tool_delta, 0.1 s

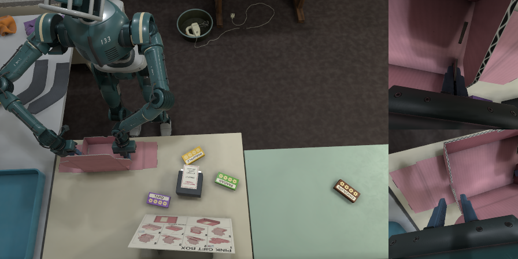R -673 1406 435, 19 98 -7, 98 -19 3, 31. L -426 1487 423, 2 89 -46, 100 0 3, 2. Base. Camera 1512, -5 93 37, 100 5 0

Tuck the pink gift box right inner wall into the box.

R497452493493498500470 L507502509499504501498
